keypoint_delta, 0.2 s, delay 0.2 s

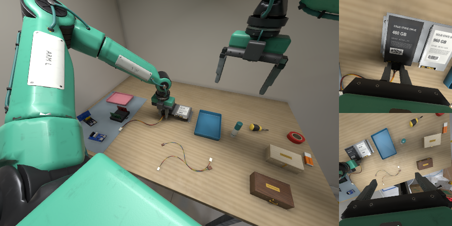R 199 183 315, 0 100 0, 85 0 -52, 110. L -32 485 495, 0 100 0, 94 0 -35, 23. Camera 515, 0 69 73, 100 0 0

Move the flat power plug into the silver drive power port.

R499499497499500501499500501 L507500479478500507521500491
